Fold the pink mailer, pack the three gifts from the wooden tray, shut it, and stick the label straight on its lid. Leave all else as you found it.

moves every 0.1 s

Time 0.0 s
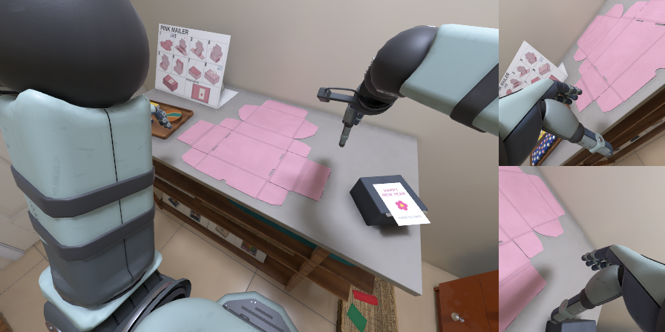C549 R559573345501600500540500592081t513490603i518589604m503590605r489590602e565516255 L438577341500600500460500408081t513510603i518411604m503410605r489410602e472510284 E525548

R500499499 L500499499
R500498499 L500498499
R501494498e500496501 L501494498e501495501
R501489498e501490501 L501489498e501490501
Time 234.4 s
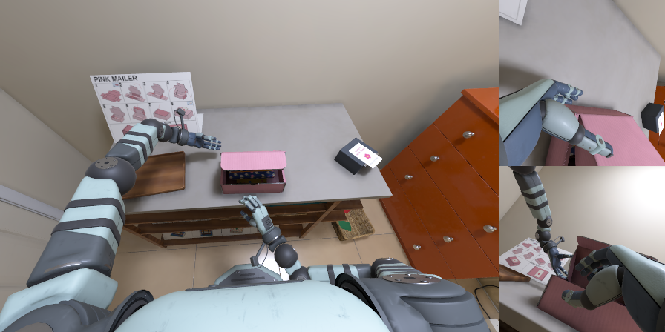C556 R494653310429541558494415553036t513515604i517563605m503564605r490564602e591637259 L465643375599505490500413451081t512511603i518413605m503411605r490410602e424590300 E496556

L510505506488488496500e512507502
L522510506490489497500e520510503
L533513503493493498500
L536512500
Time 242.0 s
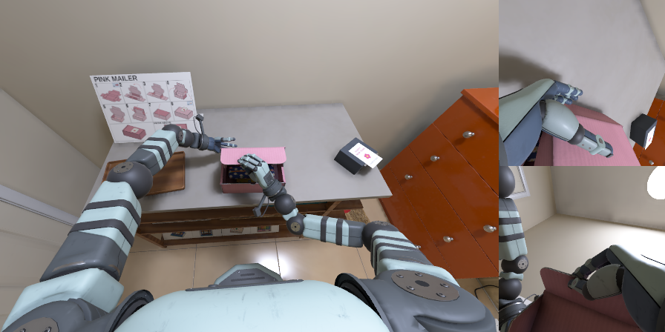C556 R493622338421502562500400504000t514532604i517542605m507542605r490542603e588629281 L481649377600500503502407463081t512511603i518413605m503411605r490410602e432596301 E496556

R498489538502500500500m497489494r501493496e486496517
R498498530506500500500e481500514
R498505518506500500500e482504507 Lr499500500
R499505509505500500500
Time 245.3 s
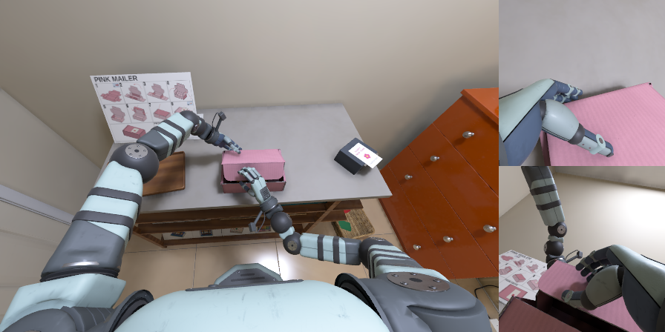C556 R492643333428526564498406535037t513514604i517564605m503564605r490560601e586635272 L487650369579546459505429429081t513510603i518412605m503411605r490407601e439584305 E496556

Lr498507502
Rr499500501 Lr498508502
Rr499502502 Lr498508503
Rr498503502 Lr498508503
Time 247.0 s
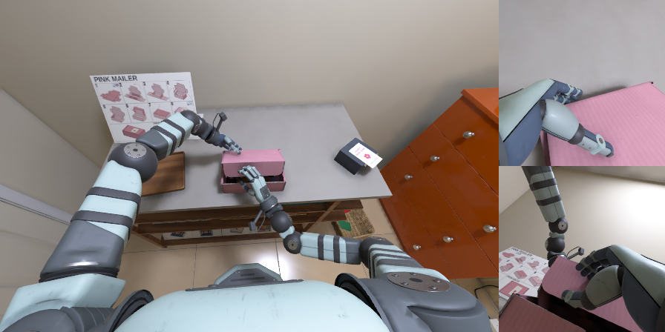C556 R492644333428529564497408539036t513515604i517564605m503564605r490565602e586635272 L487651369577549459505432427081t513511603i518412605m503411605r490409602e439583304 E496556

R499510498493501499500 L504501492504505505500
R499510499493501499500r498498501 L504501492504504505500
R499509499494501499500 L503501493504503503500
R500509499495501499500r498501501 L502501493503502502500
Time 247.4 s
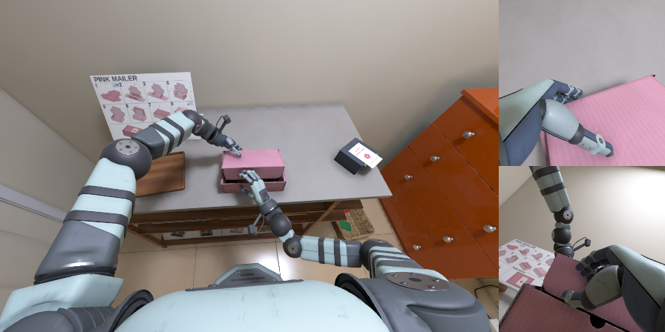C556 R492648332430535562497411546036t513515604i517564605m503564605r490561602e586635270 L487652368571557459505438422081t513510603i518412605m503411605r489409602e436580304 E496556

R500509499495501499500 L502501493503501501500
R500508499495501500500r498503501 L502501493504501501500r499512503
R499507499496500500500r499504501 L502501494504500501500r500512503
R499506499497500500500r499504501 L501501494504500500500t499500500
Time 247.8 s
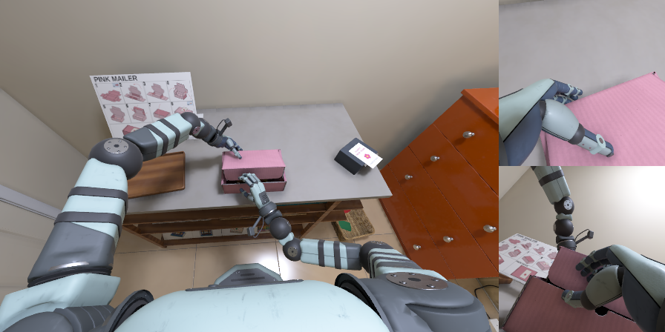C556 R493651331431539561496414551036t513515604i517564605m503564605r489561602e586636269 L488652367569562463506443418081t513511603i518412605m503411605r488411602e432579304 E496556

R499506499r499505501 L501501494503500500500
R499505499498500500500 L502501494503500500500
R499503499r499505501 Lr501510502
Rr499505501
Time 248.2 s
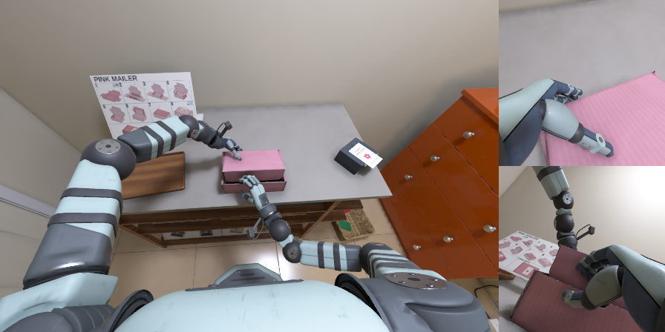C556 R493653330431541560497415553036t513515604i517564605m503564605r489563602e586636268 L488653366569564465506447415081t513511603i518412605m503411605r489411602e429579303 E496556

Lr501509502
Rr499505501
L501500496500500499500r501508502
R499499501 L501501495504499499500t499500500e491506498
R499499500 L501502493507499500500e485507495
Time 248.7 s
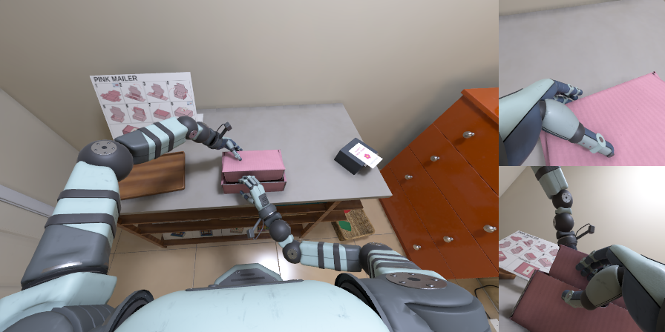C556 R492653330431541560496415553036t513515604i517564605m503564605r489564602e586636268 L487653366569564467506449414081t514511603i518412605m503411605r489412603e427579302 E496556

R500498498r500505500 L502503492509499500500t498500500
R500497497 L502503492509500500500r500506502
R501496496 L503504494508501502500t495499500r500504501
R502495495r500507501 L503505497507501504500t494498500r500503501
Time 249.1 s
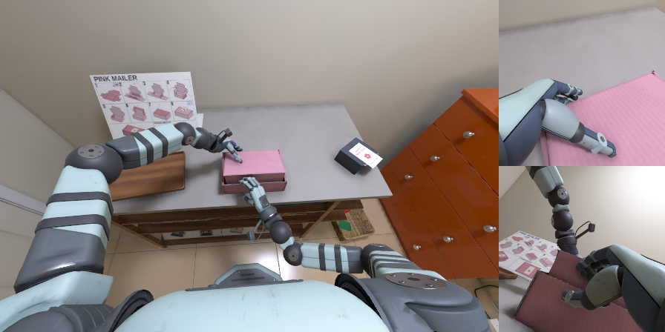C556 R493653328431541560496416553036t513515604i517564605m503564605r490562602e587636268 L488653365568569475507461408081t516512603i518412605m503411605r490415604e422580300 E496556

R505493491e506498494 L503505499507501503500r500501500
R508491488r499508501 L502504501507500501500t494497501
R508491486r499503500 L501503503507499500500t495496501r500498499
R506493486r500497499 L500503504507499500500r500495499
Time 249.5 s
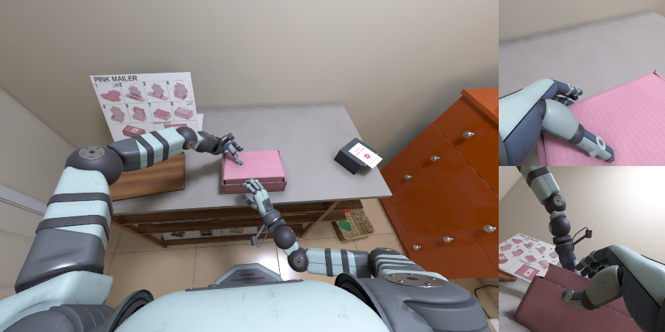C556 R495651324431541560496415553036t513515604i517564605m503564605r489570603e590635265 L489655366566572480507468405081t512515602i518412605m503411605r490415604e421581300 E496556

R504495490r500495499 Lt497493502r500495498
R502497493 Lt498493502r500496499
L499501500t498493502
R500499498 Lt499493502
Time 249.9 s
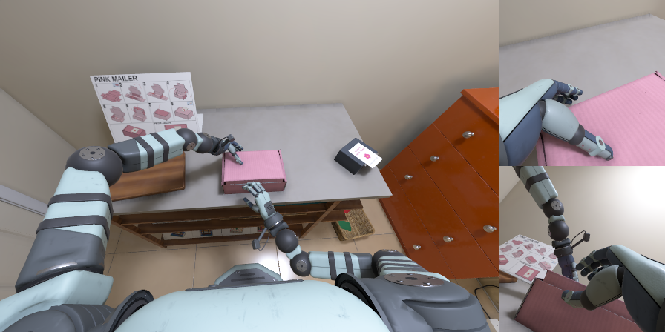C556 R497649321431541560496415553037t513515604i517564605m503564605r489565602e592635264 L489655367566573483507471404081t511512602i518412605m503411605r490410602e421582300 E496556

Lt499493502
Lt499493502
Lt499493502
L499501500503500501500t499493502
L500502500504500501500t499493502
L500502500505499500500
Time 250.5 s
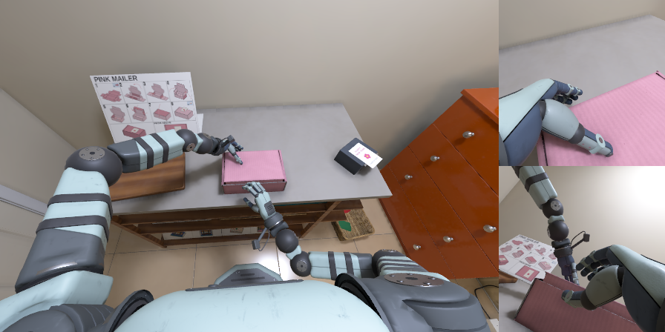C556 R497649321431541560496415553037t513515604i517564605m503564605r489565602e592635264 L489656367565574485507474404081t513510603i518412605m503411605r490410602e421582300 E496556

L500502500504499500500
L499502500505499500500
L499502500505500500500
L499503500505500500500
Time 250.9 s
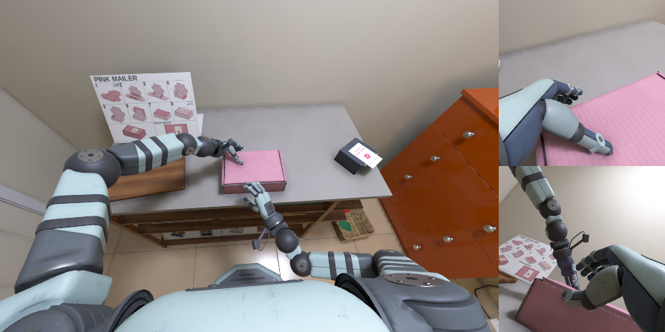C556 R497649321431540560496415553037t513515604i517564605m503564605r489565602e592635264 L489656367565575489507480402081t513509604i518412605m503411605r490410602e420583299 E496556

L499502501504499500500t498496501
L499501501503499500500
hold
Lt497496501
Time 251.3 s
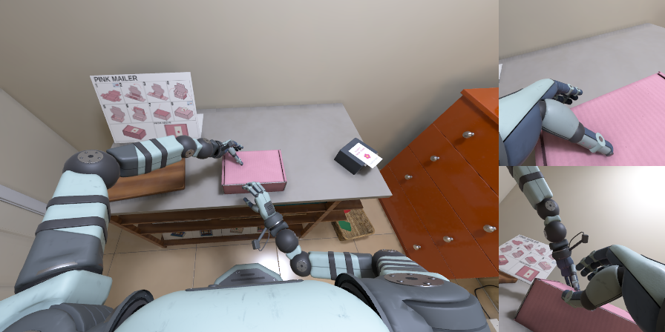C556 R497649321431540560496415553037t513515604i517564605m503564605r489565602e592635264 L489657368565575492507483402081t513510603i518412605m503411605r490410602e419583299 E496556

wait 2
L500502499
L500503499
L499504499
L499503500t497497500
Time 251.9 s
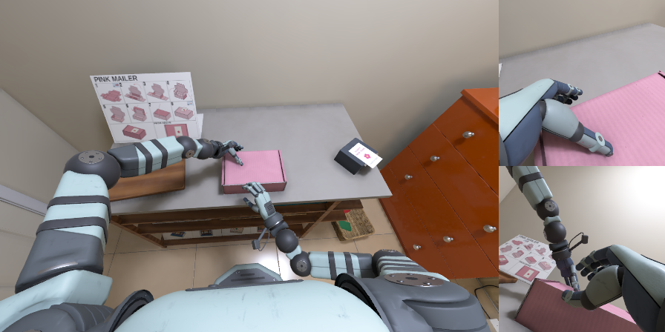C556 R497649321431540560496415553037t513515604i517564605m503564605r489565602e592635264 L489657368565575492507483402081t513510603i518412605m503411605r490410602e419584299 E496556

L499504500
L500504499
L500504499
Lt495494501
hold
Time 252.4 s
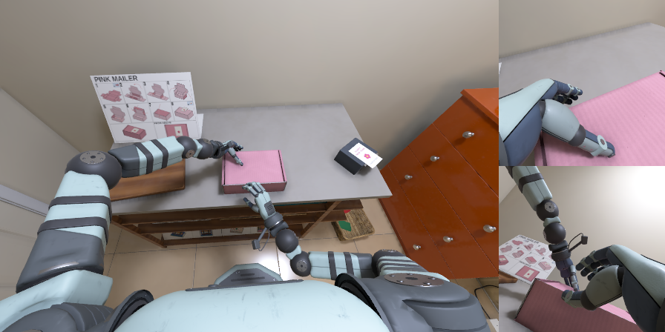C556 R497649321431540560496415553037t513515604i517564605m503564605r489565602e592635264 L488658368565575491507483402081t515512603i518412605m503411605r490410602e420584299 E496556

Lt494493501
hold
Lt493492501
L500504499t493492501
hold
Lt492493501
Lt492495500
hold
Lt491494500
hold
Lt491494500
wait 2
Lt490494500
hold
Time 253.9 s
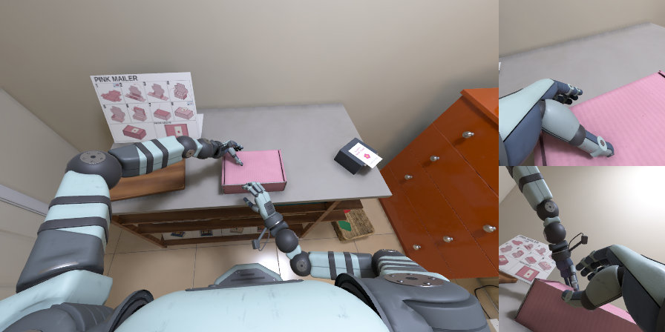C556 R497649321431540560496415553037t513515604i517564605m503564605r489565602e592635264 L489658368566575491507482402081t514511603i518412605m503411605r490410602e420584300 E496556

R502497499 L499501500
R504490498 L498494500
R510483498498501498500 L495480502
R518478500494502494500 L491463503502501501500t495496500
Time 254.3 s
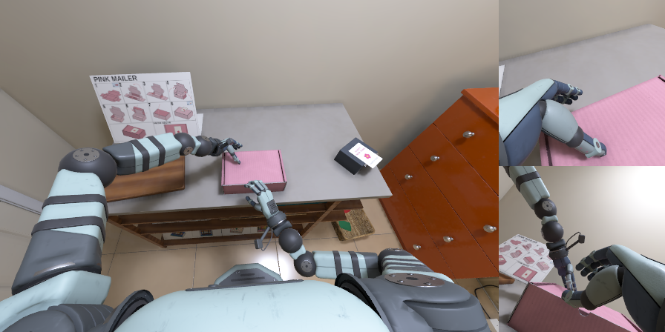C556 R500645320433543560495417555037t513515604i517564605m503564605r489565602e595633264 L487653368565576492508483402081t505506603i518412605m503411605r490410602e418582298 E496556

R525478503491503491500 L489457501503505501500t504502501
R529483506489503489500e528474502 L486468497505510504500t507504501
R529488509488504488500 L484483493507515506500t507504501
R529491511488504488500 L483491492508517506500t505502500
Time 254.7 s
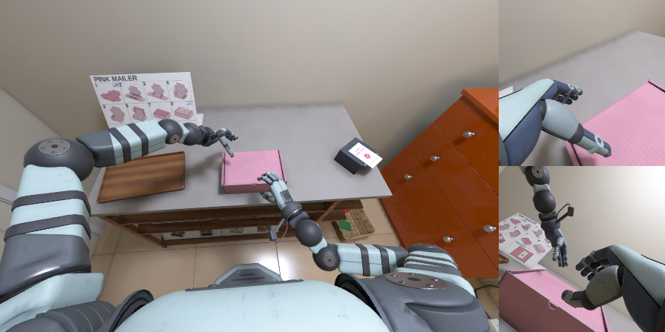C556 R511639324444562555485428567037t513515604i517564605m503564605r489565602e606623266 L481641367558580488493490401081t511509603i518412605m503411605r490410602e413572297 E496556

R528491512488504488500 L482495492508517506500
R527492512487504488500 L483496492507517506500t501501500e490496494
R527491511487504488500 L484495491507517506500
R528491511487504488500 L484495491507517506500
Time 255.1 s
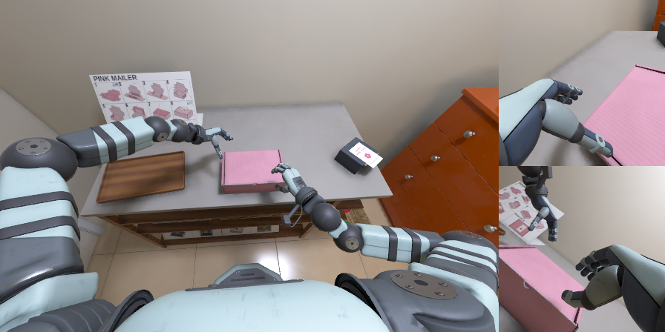C556 R524635329460580545478444580037t513515604i517564605m503564605r489565602e615608269 L474639363547586483469499405081t513510603i518412605m503411605r490410602e409569293 E496556

R526492511488503488500 L484495491507516506500
R524493510489503489500 L485496492507514505500
R522494509490503490500e507460509 L487497492506513505500
R522495508490503490500e501467513 L487497493506513505500
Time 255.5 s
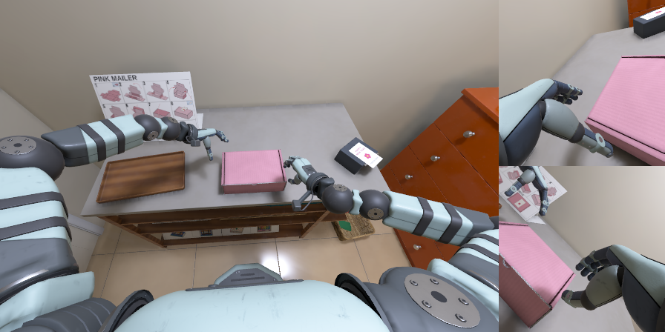C556 R534633334475591534475460588037t513515604i517564605m503564605r489565602e621590272 L468638360537591483450504413081t513510603i518412605m503411605r490410602e406566292 E496556

R522496509490503490500e496471518 L487497493506514505500
R523496509489504490500e493477522 L486497492506514505500
R523495509489504489500e491482523 L485495491507515506500
R521495508490503490500e492487519 L484496490507516506500
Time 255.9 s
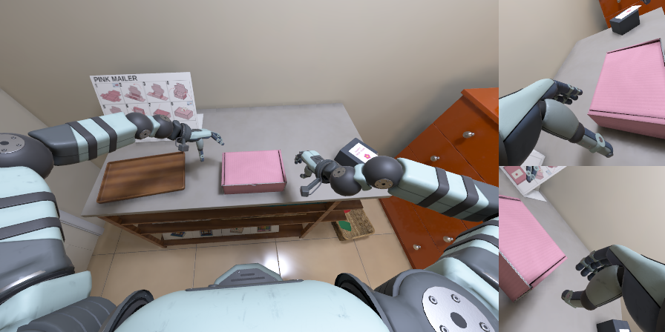C556 R544632338490597522475476594037t513515604i517564605m503564605r489565602e619581278 L462638357526595485433507426081t513510603i518412605m503411605r490410602e405563290 E496556

R515496505493502493500e494491513 L484496490507517506500
R508498502496501496500 L484496490507517506500
R503499500 L484495490508517506500
L483496489508517507500
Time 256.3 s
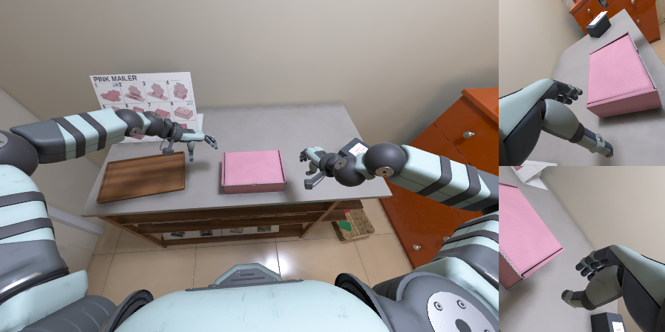C556 R547631339495598517475482595037t513515604i517564605m503564605r489565602e618578281 L455636353514599490416507446081t513510603i518412605m503411605r490410602e404558288 E496556

L483497489507516507500
L484496490507516506500
L486497491506514505500
L488497493505512505500
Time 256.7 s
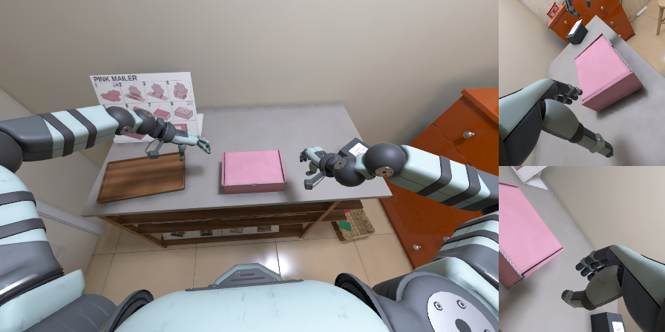C556 R547631339496598517475482595037t513515604i517564605m503564605r489565602e618578281 L449635350504600498406503465081t513510603i518412605m503411605r490410602e403554286 E496556

L492498495504509504500
L496498496502505502500
L498499497501502501500
hold
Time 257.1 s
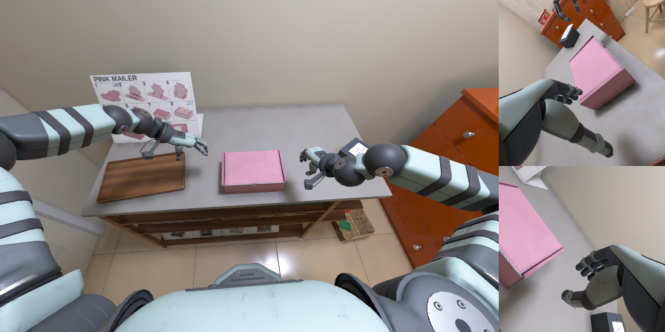C556 R547631339496598517475482595037t513515604i517564605m503564605r489565602e618578281 L447635349501600500404501472081t513510603i518412605m503411605r490410602e403552285 E496556

hold
hold
hold
L500500500
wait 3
